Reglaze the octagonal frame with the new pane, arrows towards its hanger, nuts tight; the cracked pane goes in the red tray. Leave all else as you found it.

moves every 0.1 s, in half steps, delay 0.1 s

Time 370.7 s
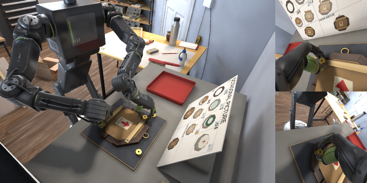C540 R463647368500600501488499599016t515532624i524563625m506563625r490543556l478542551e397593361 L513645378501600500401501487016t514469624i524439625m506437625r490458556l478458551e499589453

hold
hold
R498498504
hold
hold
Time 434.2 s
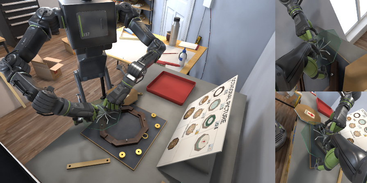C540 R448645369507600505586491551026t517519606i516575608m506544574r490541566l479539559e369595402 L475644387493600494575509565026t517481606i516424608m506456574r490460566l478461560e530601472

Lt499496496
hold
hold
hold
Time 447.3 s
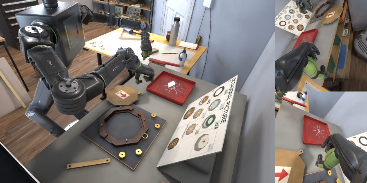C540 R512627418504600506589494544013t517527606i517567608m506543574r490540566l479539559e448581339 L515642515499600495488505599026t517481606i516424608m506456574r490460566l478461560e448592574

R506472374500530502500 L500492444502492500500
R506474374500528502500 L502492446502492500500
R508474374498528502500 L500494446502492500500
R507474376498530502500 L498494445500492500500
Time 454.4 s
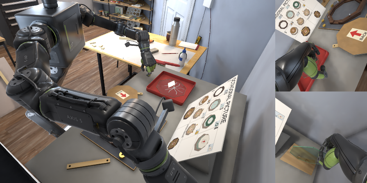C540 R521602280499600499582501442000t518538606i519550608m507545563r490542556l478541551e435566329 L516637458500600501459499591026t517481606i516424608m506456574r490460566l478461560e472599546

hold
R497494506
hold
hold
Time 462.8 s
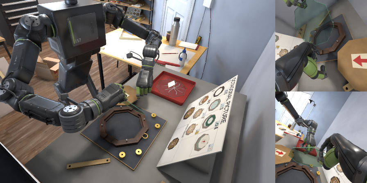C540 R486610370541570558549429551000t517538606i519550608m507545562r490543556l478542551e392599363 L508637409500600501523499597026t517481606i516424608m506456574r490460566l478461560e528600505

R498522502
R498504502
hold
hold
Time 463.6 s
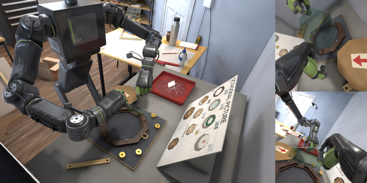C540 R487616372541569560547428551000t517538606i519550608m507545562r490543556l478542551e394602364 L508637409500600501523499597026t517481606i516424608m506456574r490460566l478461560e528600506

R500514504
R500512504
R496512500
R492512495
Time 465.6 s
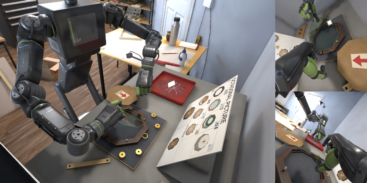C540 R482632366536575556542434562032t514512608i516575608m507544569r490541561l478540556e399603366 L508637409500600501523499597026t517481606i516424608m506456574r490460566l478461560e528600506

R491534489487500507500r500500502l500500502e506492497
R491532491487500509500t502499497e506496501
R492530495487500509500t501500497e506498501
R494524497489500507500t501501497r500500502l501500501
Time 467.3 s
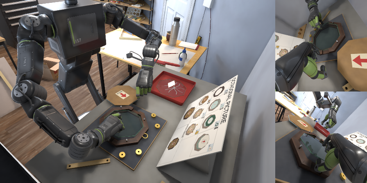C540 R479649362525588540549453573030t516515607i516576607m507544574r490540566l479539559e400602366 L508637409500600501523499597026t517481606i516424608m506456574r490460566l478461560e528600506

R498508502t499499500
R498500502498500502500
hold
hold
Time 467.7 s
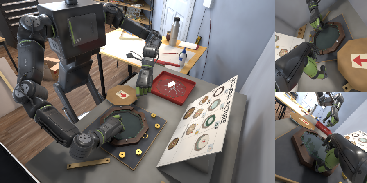C540 R479652362524589538549455574031t515514607i516576607m507544574r490540566l479539559e401603366 L508637409500600501523499597026t517481606i516424608m506456574r490460566l478461560e528600506

hold
hold
R500502502496502504500
R500508502489502505500t500501500
R500506502487500507500
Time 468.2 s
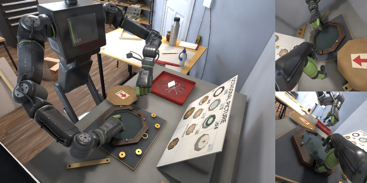C540 R479652362523590537550457575031t515514607i516576607m507544574r490540566l479539559e400603366 L508637409500600501523499597026t517481606i516424608m506456574r490460566l478461560e528600506

R498504500489500507500
R496504498491500507500
R496502498491500505500
R496500498494500503500
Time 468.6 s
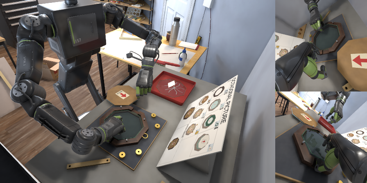C540 R479654362519594529552465578029t515515607i516576607m507544574r490540566l479539559e399602366 L508637409500600501523499597026t517481606i516424608m506456574r490460566l478461560e528600506

R494498497496500504500t501499501
R494498497496500504500
R496498498496500502500t501499501
R496496498496500502500
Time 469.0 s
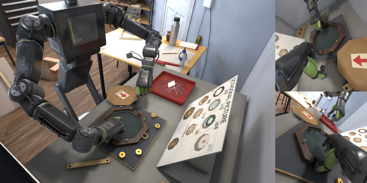C540 R478654360516596525553470579029t516515608i516576607m507544574r490540566l479539559e399601365 L508637409500600501523499597026t517481606i516424608m506456574r490460566l478461560e528600506

R494492497496500502500t500498500
R494478497496500502500t500500499
R496466498t500504498
R498460500498500502500e499478490
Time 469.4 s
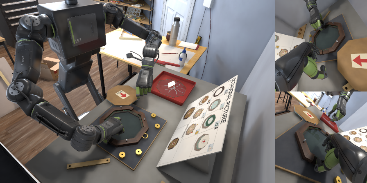C540 R477653359514596523554473580030t516514608i516576607m507544574r490540566l479539559e397600364 L508637409500600501523499597026t517481606i516424608m506456574r490460566l478461560e528600506

R498460502
R498472502
hold
hold
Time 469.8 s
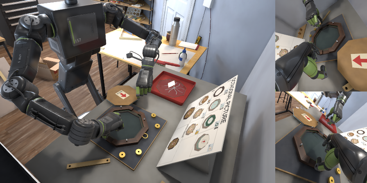C540 R477646358514597521554475580026t516518606i516576607m507544574r490540566l479539559e396596362 L508637409500600501523499597026t517481606i516424608m506456574r490460566l478461560e528600506

hold
R496496534500502500500 L492498521496508502500
R491492569500506500500 L483500542491518505500
R483490599500510500500 L477504562487526507500
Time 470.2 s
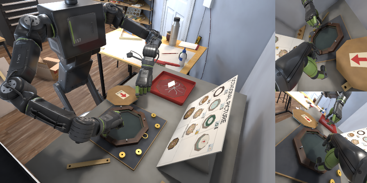C540 R477645363514597521555475580026t516518606i516576607m507544574r490540566l479539559e394597362 L507637412499600499527501596026t517481606i516424608m506456574r490460566l478461560e528600507

R480488612500512500500 L474504572485530506500
R479490618500514500500e444502500 L472506577483532508500
R481490619502514498500e456498499 L471506579483534510500
R483490619502512498500 L472512577485534510500
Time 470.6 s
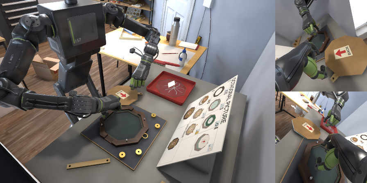C540 R473643386515597519562475574026t516518606i516576607m507544574r490540566l479539559e380598362 L501639427493599489548514587026t517481606i516424608m506456574r490460566l478461560e528601524

R481494617502512500500 L474518572485532508500
R482508607500510500500 L480532554489524507500
R484524589500508498500 L486542533494514503500
R490538555502506500500 L493542513498508502500
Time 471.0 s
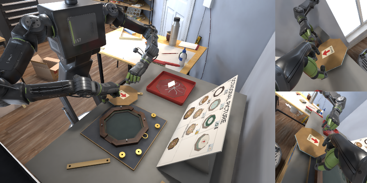C540 R470644410517597518568475569026t516518606i516576607m507544574r490540566l479539559e375599363 L496644440484597482563524574026t517481606i516424608m506456574r490460566l478461560e524601538

R496544522 L496534504
R500530504 L498518500
hold
R498498502 L498498500
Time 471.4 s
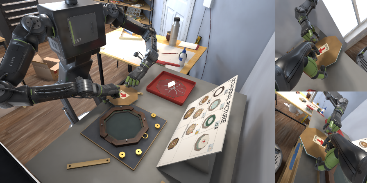C540 R470651415518597518569475567026t516518606i516576607m507544574r490540566l479539559e375603365 L496650440483597482565525572026t517481606i516424608m506456574r490460566l478461560e523604539

hold
hold
hold
R498498498
L498498500
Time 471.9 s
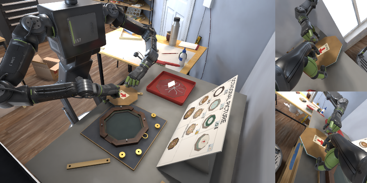C540 R469651415518597518569475567026t516518606i516576607m507544574r490540566l479539559e375603365 L496650440483597482565525572026t517481606i516424608m506456574r490460566l478461560e523604539

hold
hold
hold
R500516502 L496516502498498500500
R500532504498498500500 L492534501498498502500
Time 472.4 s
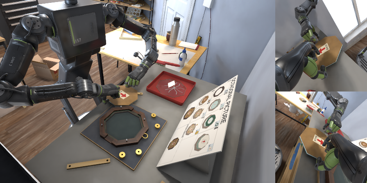C540 R470651414518597518569475567026t516518606i516576607m507544574r490540566l479539559e375603365 L496650440483597481565525572026t517481606i516424608m506456574r490460566l478461560e523604539

R501530506 L492534501
R501518506 L496520500
R500510502 L498508500
R498504502 L496504500
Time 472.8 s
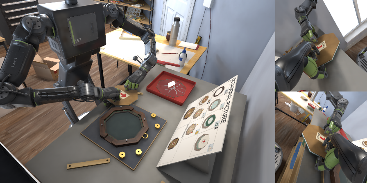C540 R470657415517597518569475568026t516518606i516576607m507544574r490540566l479539559e376606366 L495657440482596481564526572026t517481606i516424608m506456574r490460566l478461560e521607539

R500500504 L494502499
R503498506 L494500497
R505498509 L492498495
R505498509 L493498493
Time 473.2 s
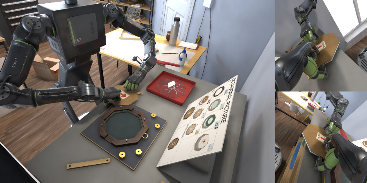C540 R471657416517597518569475568026t516518606i516576607m507544574r490540566l479539559e376607366 L494657440482596480564526572026t517481606i516425607m506456574r490460566l478461560e521608539

R503496506 L492496495
R502494504 L494494497
R500488504 L494486499
R500480504 L496478500500500498500t499499500
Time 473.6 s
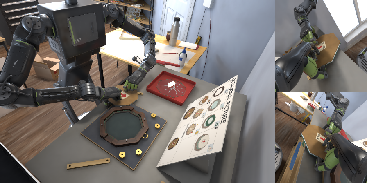C540 R471657417517597518569475568028t516517607i516576607m507544574r490540566l479539559e377607367 L494657439483597481564526572027t517483607i516424608m506456574r490460566l478461560e521608538

R500470502t500502499 L496470498e510484497
R500462502502500498500t500503499 L496460498
R502450504 L496448498500500500500t500498500
R502444504 L498444498t500498499
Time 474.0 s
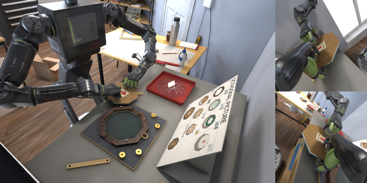C540 R471651416518597518569474568027t517517607i516576607m507544574r490540566l479539559e377605366 L493650439483597481564525573027t516483607i516424608m506456574r490460566l478461560e522605538

R500460502t499503499 L496460500
R500484504 Lt500497499
hold
Lt500497499
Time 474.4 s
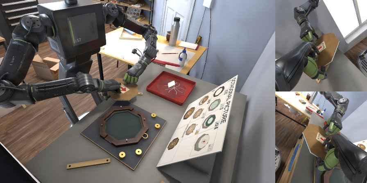C540 R471645416518597518569474568027t516518607i516576607m507544574r490540566l479539559e377602364 L494644439484597481564525573028t516483607i516424608m506456574r490460566l478461560e524602538

R500496500t500503499 L496496496
R504494482e503490494 L498496478500498500500t500496498
R506494460500498500500 L499496458500496500500
R511496439500494500500 L501496438500494500500
R514498423500492498500 L500496422500494500500t499497498
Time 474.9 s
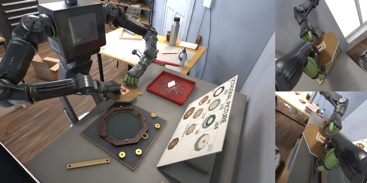C540 R472645412517597518568475569027t516518607i516576607m507544574r490540566l479539559e377601363 L494644435484597481563525574026t517482607i516424608m506456574r490460566l478461560e524604534

R516496411500492498500 L501494412498492500500
R514496409500492500500 L502494408498492500500
R516494411500492500500t500504498 L502494408498492500500
R516494411500492500500 L502494408498492500500t500498499
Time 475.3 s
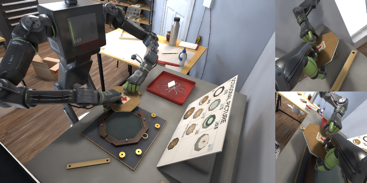C540 R474645393516597519564475572027t516518607i516576607m507544574r490540566l479539559e378600363 L495645418485597481559525577025t516481606i516424608m506456574r490460566l478461560e525608518

R516494409500492498500 L502496408498492500500
R517496413500492498500 L502496408498492498500t500499499e489494414
R517496415500492500500 L501494412498490498500
R516498423500492500500 L501496420498492500500
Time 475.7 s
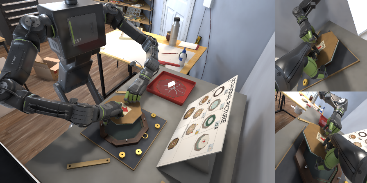C540 R477646373515597521560474576025t517519606i516576607m507544574r490540566l479539559e386599362 L496645399486597480555524580026t516481606i516424608m506456574r490460566l478461560e523609501

R511510451t499502499 L500510444498494500500
R507520477498496500500t499501499 L497518468t500499500
R504516496 L496512485
L496500496
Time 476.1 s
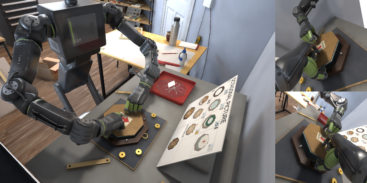C540 R478649360514597521557474578025t516519606i516576607m507544574r490540566l479539559e395598363 L497648386487597480551524582026t517482606i516424608m506456574r490460566l478461560e519609490

Lt499498499
Rt501501499
R501498506 L496498498
R501506506t501501500 L496504498500500500500
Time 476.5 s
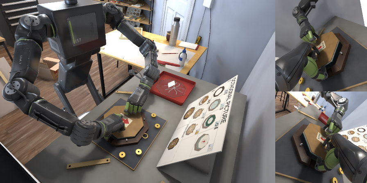C540 R478649360514597521557475578026t516519606i516576607m507544574r490540566l479539559e396598363 L497648386487597479551525582027t517482607i516424608m506456574r490460566l478461560e519609490

R503514506502500498500 L496510500
R503514506 L496512500t499497499
R503512506t499502499 L496510500500500500500
R503508506 L498504500t500497498
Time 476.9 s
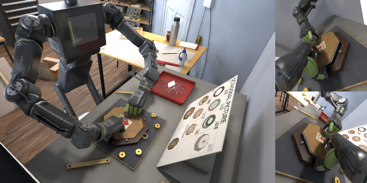C540 R478652360515596522557474578027t517518607i516576607m507544574r490540566l479539559e397600364 L497651386487597480551524582027t516482607i516424608m506456574r490460566l478461560e518610489

R503506506 L498502498
R503504506 L498502498
R503506506e508496501 L496502498
R503508508 L496502498t501498499
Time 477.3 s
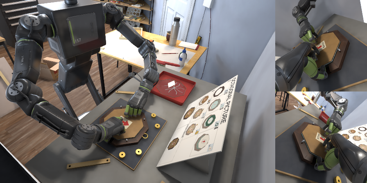C540 R478653360515597522557474578026t517519606i516576607m507544574r490540566l479539559e397600364 L497653386488597480552524582026t517481606i516424608m506456574r490460566l478461560e517610489

R501506508t499501500 L496502500
R501504508
Rt499500500
hold
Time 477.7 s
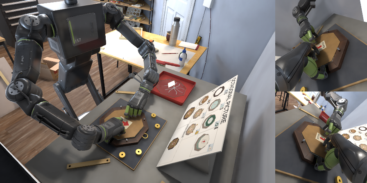C540 R479654360515596522557474578026t517518606i516576607m507544574r490540566l479539559e397600364 L497654386487597479552524582026t517482606i517424607m506456574r490460566l478461560e517611489

Lt502498498
L496496498
R501498508i500500501 L496492498i499501501
R501494508 L494486499
R501492508t500501500 L494486499
R501490508 L494490501t501499499
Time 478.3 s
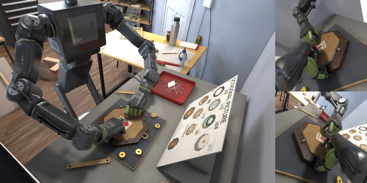C540 R479654360515597522557474578027t516517607i516576608m507544574r490540566l479539559e397600364 L497653386487597480552524582026t519481606i516425608m506456574r490460566l478461560e517611489

R501492510
R501496510t500502499 L496496502
R501500508t500503499 L496498502i500500499
R503502508 L498502500t499499499
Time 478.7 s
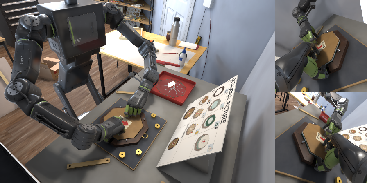C540 R478654360515597522557474578028t517517607i516576608m507544574r490540566l479539559e397600364 L497653386487597480552524582026t520482606i516425608m506456574r490460566l478461560e517610489

R503504508t500503499 L498504500
R503504506
L498502498
Lt499499499
